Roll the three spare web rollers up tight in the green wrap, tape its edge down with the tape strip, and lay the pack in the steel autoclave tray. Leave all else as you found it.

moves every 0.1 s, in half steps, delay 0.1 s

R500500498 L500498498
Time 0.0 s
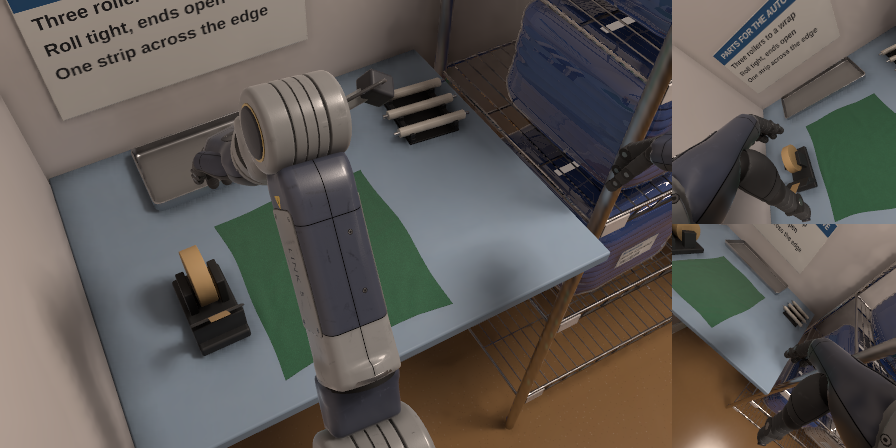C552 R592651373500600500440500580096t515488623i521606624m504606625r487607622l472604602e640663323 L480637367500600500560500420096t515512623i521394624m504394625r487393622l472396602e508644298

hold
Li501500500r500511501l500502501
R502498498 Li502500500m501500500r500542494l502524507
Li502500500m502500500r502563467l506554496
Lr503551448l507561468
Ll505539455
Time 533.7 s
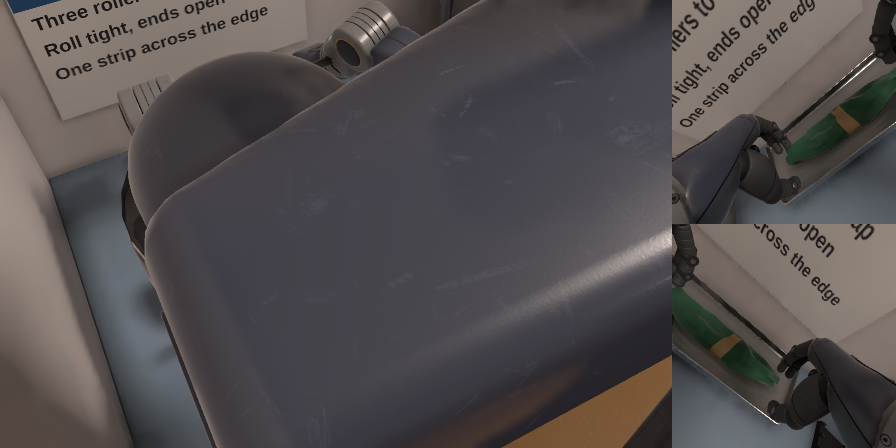C552 R490677450496600507445492583040t515519624i524575625m506574625r490540566l479539559e565639377 L441677425497600508535508407040t515480625i524426625m506426625r490459566l479461560e479642328

R557474419507500505500 L549472421509506503500
R546478435505500503500 L538478437507504503500
R523488466 L519490468
hold
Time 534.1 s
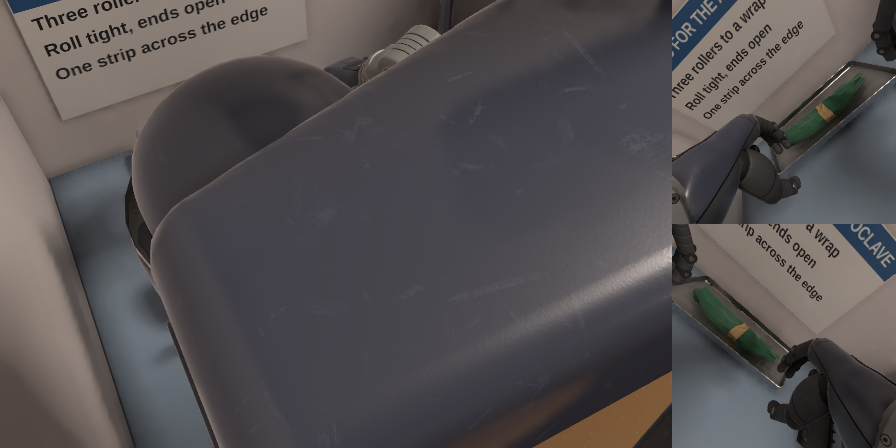C552 R501671435492599512445486582040t515519624i524574625m506574625r490540566l479539559e578647362 L450671410495599514531515406040t515480625i524426625m506426625r490459566l479461560e488648311

hold
R498502500500500500500
hold
R503498495
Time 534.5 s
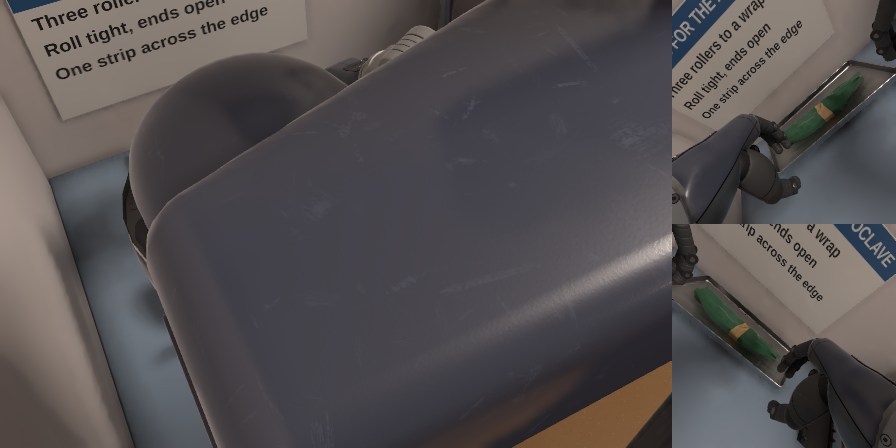C552 R500672435493599512445486582040t515519624i524574625m506574625r490540566l479539559e578647361 L450672411495599513531514406040t515480625i524426625m506426625r490459566l479461560e489648311

hold
hold
hold
hold
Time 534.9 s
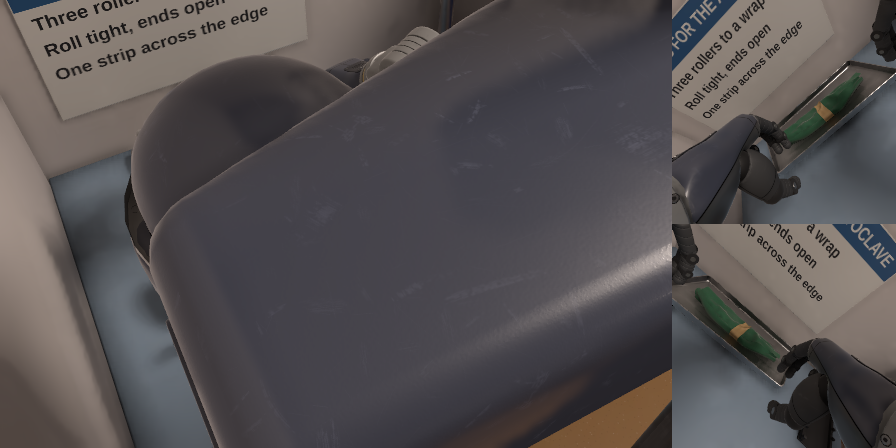C552 R500672435492599512445486582040t515519624i524574625m506574625r490540566l479539559e578647361 L450672410495599513531514406040t515480625i524426625m506426625r490459566l479461560e489648311

hold
hold
hold
hold
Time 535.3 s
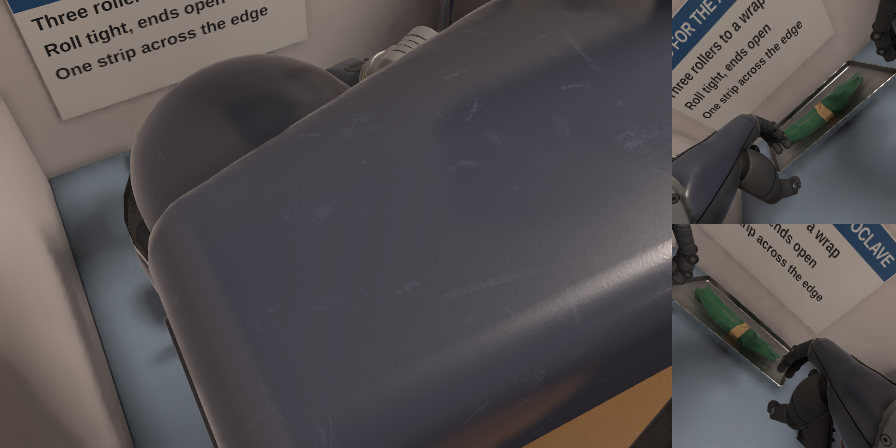C552 R500672435492599512445486582040t515519624i524574625m506574625r490540566l479539559e578647361 L450672410495599513531514406040t515480625i524426625m506426625r490459566l479461560e489648311

hold
hold
hold
hold
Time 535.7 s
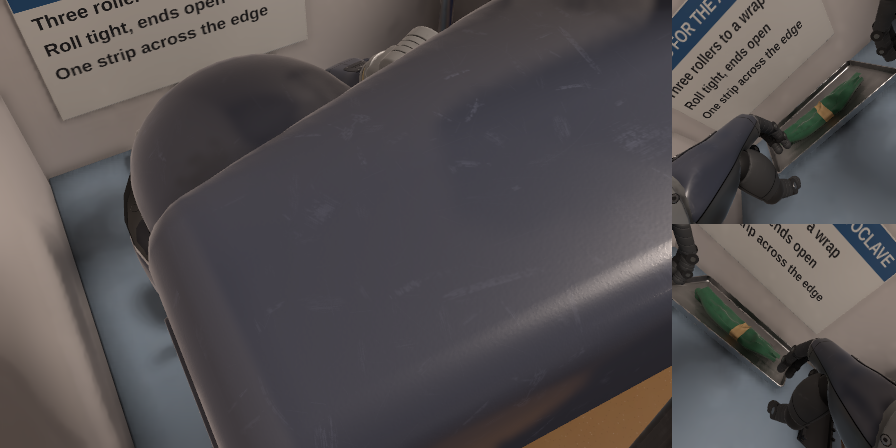C552 R500672435492599512445486582040t515519624i524574625m506574625r490540566l479539559e578647361 L450672410495599513531514406040t515480625i524426625m506426625r490459566l479461560e489648311

done
